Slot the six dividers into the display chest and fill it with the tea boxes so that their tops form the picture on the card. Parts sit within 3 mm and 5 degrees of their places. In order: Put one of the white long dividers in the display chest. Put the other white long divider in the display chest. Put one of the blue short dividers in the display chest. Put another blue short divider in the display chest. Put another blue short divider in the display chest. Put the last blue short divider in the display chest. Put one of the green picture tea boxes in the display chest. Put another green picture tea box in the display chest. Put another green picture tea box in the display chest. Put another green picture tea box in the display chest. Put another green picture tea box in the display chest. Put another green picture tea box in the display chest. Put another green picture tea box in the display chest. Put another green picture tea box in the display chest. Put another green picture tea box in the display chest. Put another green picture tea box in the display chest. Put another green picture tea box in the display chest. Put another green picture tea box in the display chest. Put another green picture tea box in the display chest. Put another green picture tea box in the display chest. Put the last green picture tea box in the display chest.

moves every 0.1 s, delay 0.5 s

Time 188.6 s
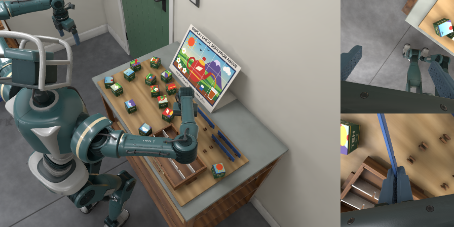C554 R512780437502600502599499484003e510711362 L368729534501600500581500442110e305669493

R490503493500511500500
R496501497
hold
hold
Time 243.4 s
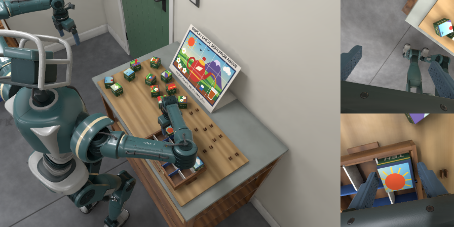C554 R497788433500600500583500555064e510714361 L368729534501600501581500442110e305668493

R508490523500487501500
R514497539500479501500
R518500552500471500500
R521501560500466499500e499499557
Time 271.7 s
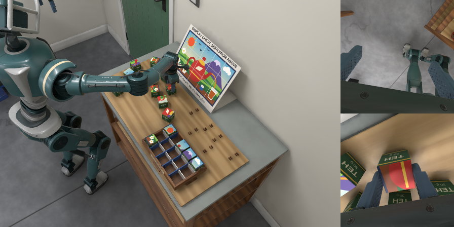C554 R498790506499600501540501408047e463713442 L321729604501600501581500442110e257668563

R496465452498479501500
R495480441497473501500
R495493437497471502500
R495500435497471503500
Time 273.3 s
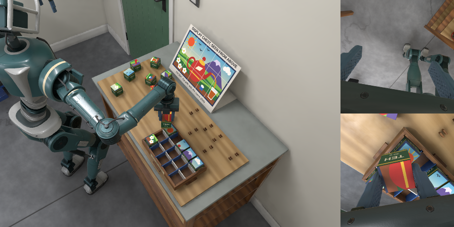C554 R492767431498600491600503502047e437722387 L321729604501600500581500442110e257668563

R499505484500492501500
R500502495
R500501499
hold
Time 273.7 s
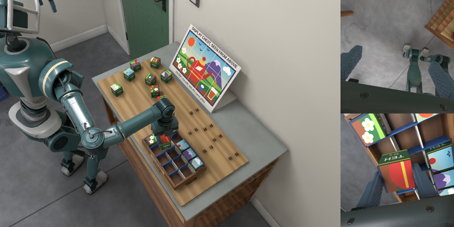C554 R491771404497599486590509542047e425723378 L321729604501600501581500442110e257668563

hold
R500506500
R499512499499500500500
R499513499
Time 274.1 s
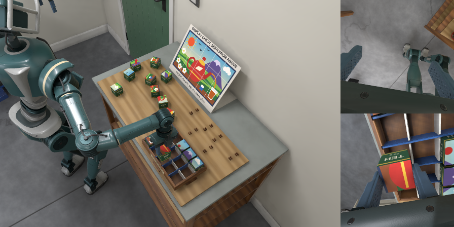C554 R490774396497599485583511555047e422722376 L321729604501600501581500442110e257668563

R500509500
R501505503
R501502505
R501503503502500499500
R500506500504500499500
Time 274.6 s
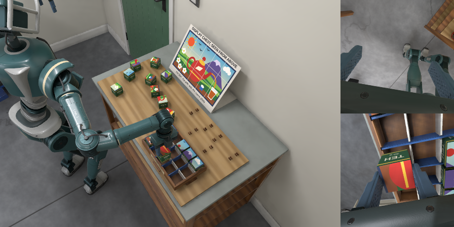C554 R490776395497599485583511555047e422722376 L321729604501600501581500442110e257668563

R499510497507500499500e492508497
R499513496509500498500e488512496
R499514496509500498500
R499514497506500499500
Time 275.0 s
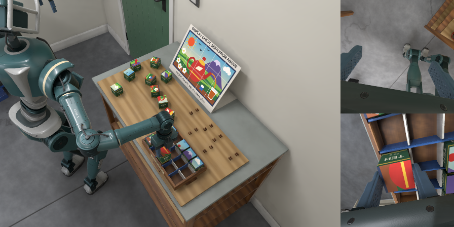C554 R490779396497599484583511555047e422722376 L321729604501600501581500442110e257668563

R499511499503500499500
R500507500
hold
hold
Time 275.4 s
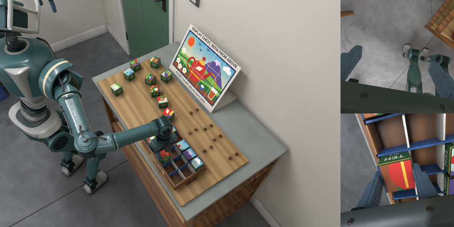C554 R490783395499600494583504555047e419725375 L321729604501600500581500442110e257668563

hold
R500502500500500500517
hold
R500501499
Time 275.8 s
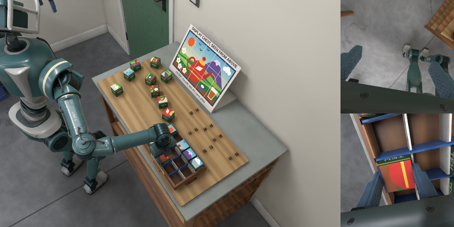C554 R490788395501600499583500556047e417727375 L321729604501600501581500442110e257668563

hold
hold
hold
R500496500
R500488500
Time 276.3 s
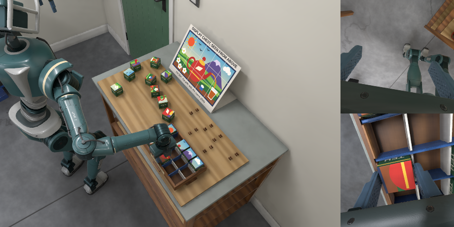C554 R490788395500600499583500556057e417727375 L321729604501600501581500442110e257668563

R500481501e500500500
R499477501
R495481507500497500500
R488491519500491500500
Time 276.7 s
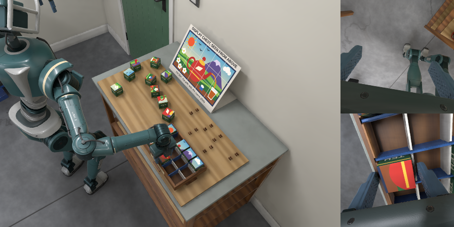C554 R490788394500600499583500556064e417727375 L321729604501600501581500442110e257668563

R480498533500485501500
R473500545500480501500e495502498
R468500551501477500500e496503499
R467500553501476500500e501501501
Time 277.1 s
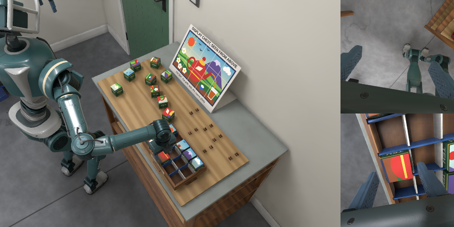C554 R489780395501600499583500556064e417726374 L321729604501600501581500442110e257668563

R466500553500477501500e508498503
R466500555500476501500e514498505
R466500555501476501500e520498509
R467499555501476500500e526494512
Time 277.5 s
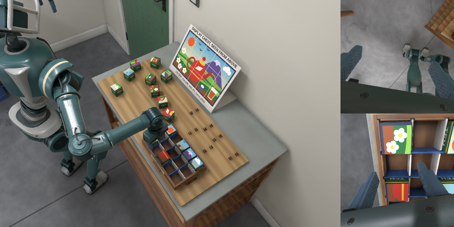C554 R480779411500600499567500575064e415725373 L321729604501600500581500442110e257668563

R467500554501476500500e533492518
R467500554501476501500e539491524
R467500554500476501500e546488534
R467500554500476501500
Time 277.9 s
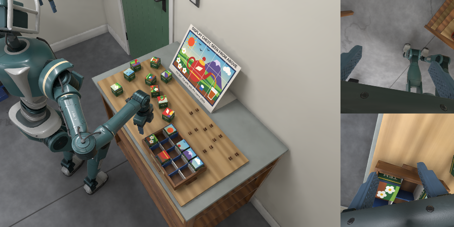C554 R465779434500600499536501593064e417725374 L321729604501600500581500442110e257668563

R467500555501476500500
R467500554501477500500
R467502554501476501500
R467504554501476501500
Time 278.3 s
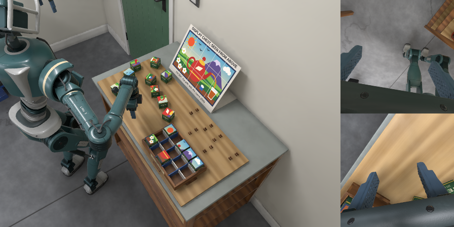C554 R451778457500600500501500600064e431722382 L321729604501600501581500442110e257668563

R469506551501478500500e523486576
R473507545501481500500e513488569
R480506534501486500500
R489504521501491500500
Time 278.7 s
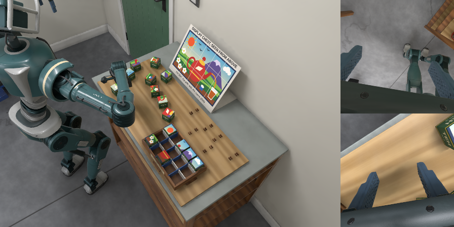C554 R436779480500600500466501594064e452714404 L321729604501600501581500442110e257668563

R496502510
hold
R500500501
hold
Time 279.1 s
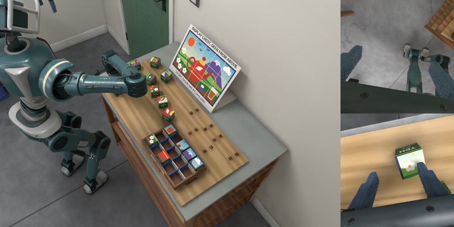C554 R423781500500600500439500579064e463708436 L321729604501600501581500442110e257668563

hold
R500506500
R501513500
R501516501
R500515501500499501500
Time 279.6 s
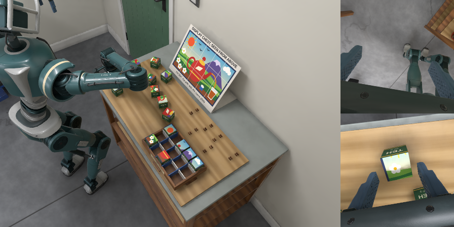C554 R421782504500600501435500576064e463708444 L321729604501600501581500442110e257668563

R500511500
R500507499500500500479
hold
hold
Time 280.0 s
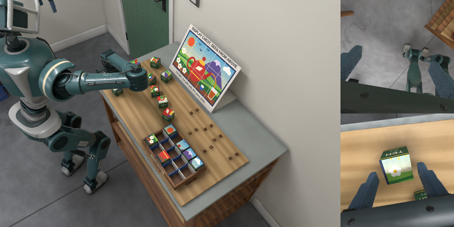C554 R421786504500600501435500576064e463709445 L321729604501600501581500442110e257668563

hold
hold
hold
R500499500
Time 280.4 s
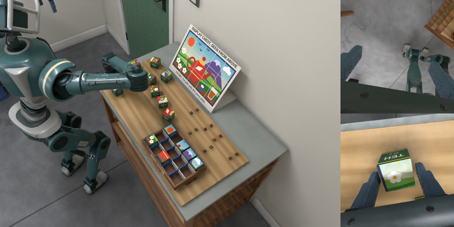C554 R421790504499600500434499575054e463711446 L321729604501600501581500442110e257668563

R500491500500501500500
R502480498500503500500
R508464490500512499500
R516453480499523499500
R523456471499534499500
R528466465500542498500
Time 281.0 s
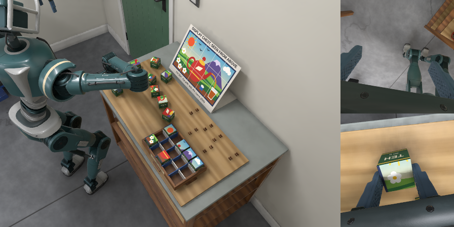C554 R421790504499600501434499575047e463711446 L321729604501600501581500442110e257668563

R530482462500546498500
R530494461500546498500
R531499461501546497500
R531500462501546497500
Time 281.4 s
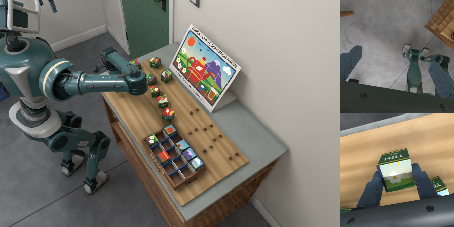C554 R425776500501600501449500586047e463707436 L321729604501600500581500442110e257668563

R531501461501546498500e470520458
R531501462502546497500e470521463
R530500463502545497500e471520469
R530500462502545497500
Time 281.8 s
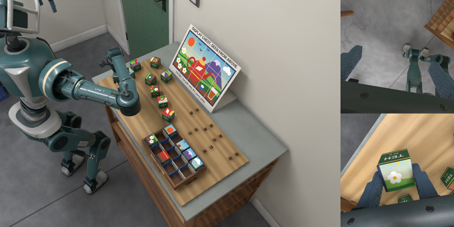C554 R437766484503600500512500599047e456710411 L321729604501600500581499442110e257668563

R531500462503545497500
R531500462503545497500
R530500462503545497500e479512487
R531501462504546496500
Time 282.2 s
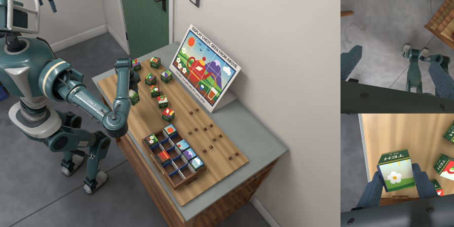C554 R451766467506600500572496569047e444719393 L321729604501600500581499442110e257668563

R530502463505545496500e482501489
R530503462505544497500e485499491
R528505466504540497500e489503494
R524505472504534497500
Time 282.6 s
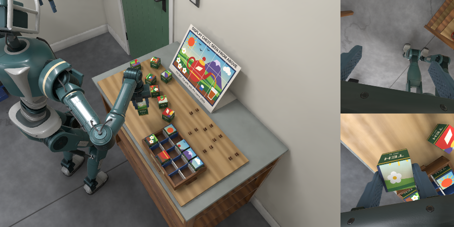C554 R464766451509600499599491508047e432725383 L321729604501600500581500442110e257668563

R515504482502522498500
R507502491501511499500
R503501497500504499500
R501500499
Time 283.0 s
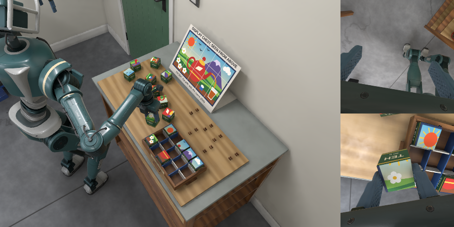C554 R477767434513599498581489443047e424727378 L321729604501600501581500442110e257668563

hold
hold
R500507500
R500514500
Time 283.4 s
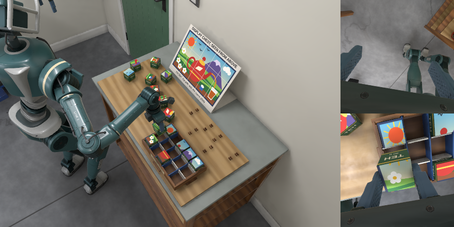C554 R484769426514599497556490417047e422728377 L321729604501600501581500442110e257668563

R501519499
R502519500e498503499
R501516500e499504500
R500510500e499503500
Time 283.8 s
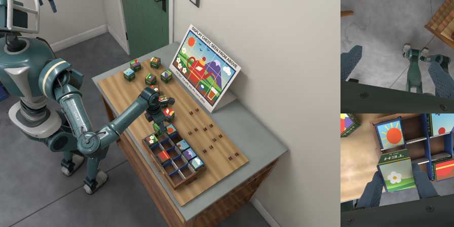C554 R485769425515599497555489417047e422728377 L321729604501600501581500442110e257668563

R497504501
R495502501
R496503501500500502500
R500506500501500504500
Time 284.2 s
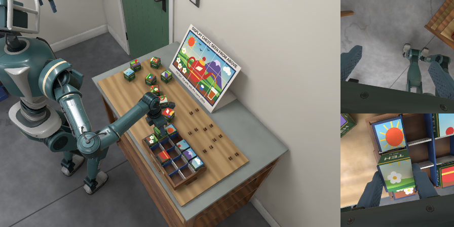C554 R485777425515599497555489417047e421728377 L321729604501600500581500442110e257668563

R503510500502500507500
R504513500502500509500
R504514500502500508500
R503514500501500506500
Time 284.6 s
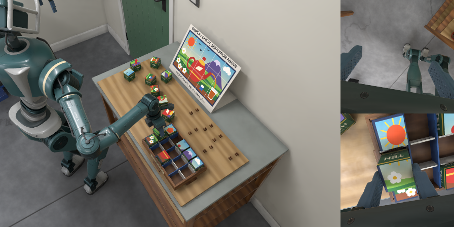C554 R484779425515599497555489417047e420729376 L321729604501600501581500442110e257668563

R502511499
R501507499500500501500
R500503500
hold
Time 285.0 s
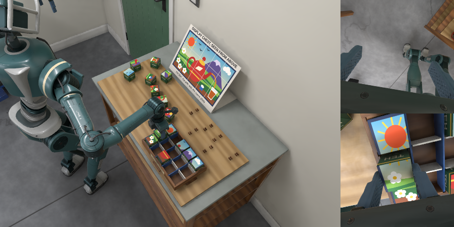C554 R485784425504600499556497417047e424728378 L321729604501600501581500442110e257668563

hold
R500500500
hold
hold
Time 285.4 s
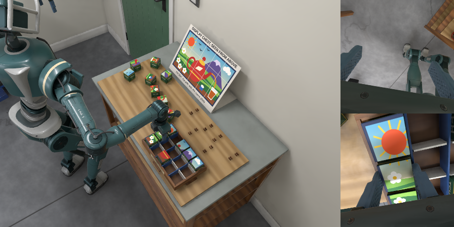C554 R486788425500600500555500417047e427727380 L321729604501600501581500442110e257668563

hold
R500500500500500500517
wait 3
R500497500
R500490500
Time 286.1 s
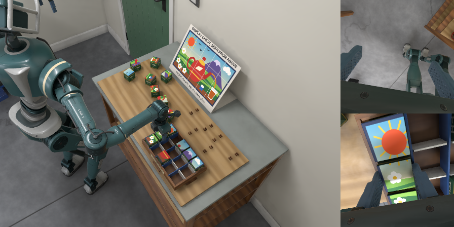C554 R486788425500600500556500417047e427727380 L321729604501600501581500442110e257668563

R500483500
R500480501
R499482507500497500500
R497490521500491500500
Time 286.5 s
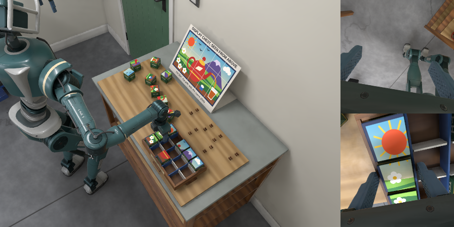C554 R486788425500600500556500417064e427727380 L321729604501600501581500442110e257668563

R495497537500484500500e518497512
R493500552500479500500e526494518
R492499560500476500500
R491500562500474501500
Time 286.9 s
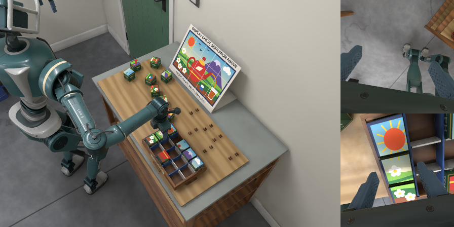C554 R486781425500600500555500417064e426726379 L321729604501600501581500442110e257668563

R491500563501473500500
R491500564501473500500
R492501564501474500500
R492503563501474500500
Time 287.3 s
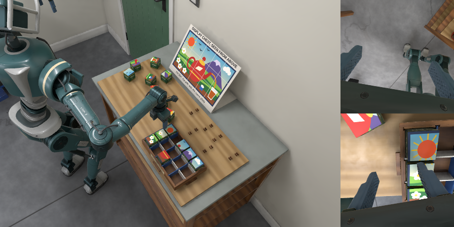C554 R484779440500600500572500431064e434724384 L321729604501600501581500442110e257668563

R492506559501475500500e523482551
R493507554500478500500
R495505542500483500500
R496504526501489500500
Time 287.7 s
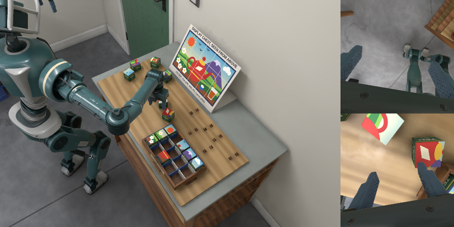C554 R480779467500600500593500464064e449716399 L321729604501600501581500442110e257668563

R499502512501495500500
R500501503501498500500
hold
hold
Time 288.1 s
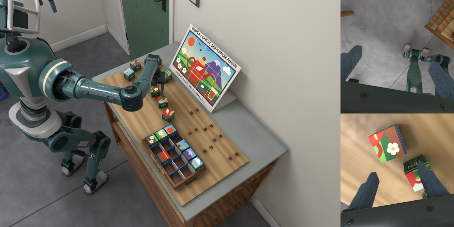C554 R476781493500600500600500500064e460708422 L321729604501600501581500442110e257668563

R501506500
R501512501
R501516500500499500500
R500515500
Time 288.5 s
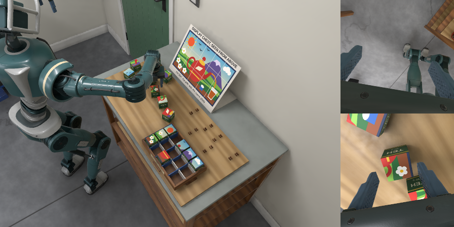C554 R475782501499600500599501511064e462708429 L321729604501600501581500442110e257668563

R500511500
R500506500500500500479
hold
R500501500
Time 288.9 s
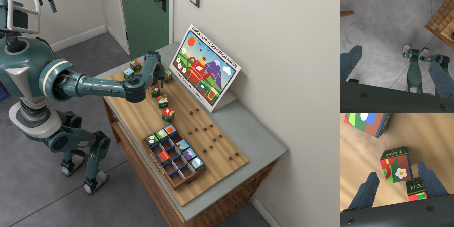C554 R475785501499600501599501511064e462708430 L321729604501600501581500442110e257668563

hold
hold
hold
R500499500
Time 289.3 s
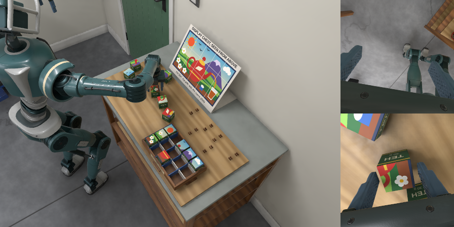C554 R476790501499600500599501512061e462710431 L321729604501600501581500442110e257668563

R500493500
R500483500
R500467500
R500455497500502500500
R501456489499510500500
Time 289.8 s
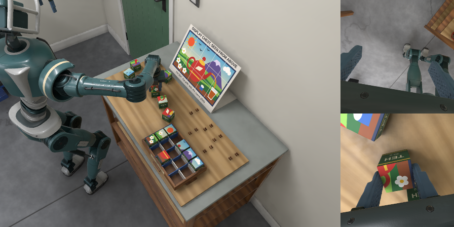C554 R475790501499600500599501512047e462710431 L321729604501600501581500442110e257668563

R501464478498519500500
R503478464498529500500
R503490454498537500500
R503498449497541500500
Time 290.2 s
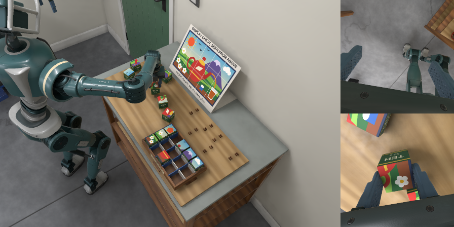C554 R476780501500600501599500512047e462708429 L321729604501600500581500442110e257668563

R503500448496543500500
R504501448496543499500
R504501449497543498500
R504500449497543498500e475520469
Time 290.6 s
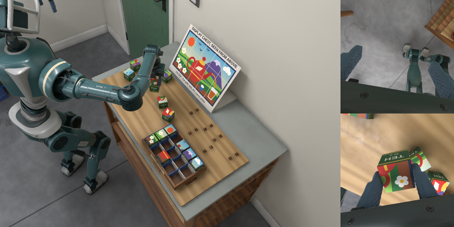C554 R477766489500600499598500478047e459707419 L321729604501600500581500442110e257668563

R503500448496542498500e475522473
R503501449496542498500
R504501449496542497500e474509476
R504501448496542496500e474497477
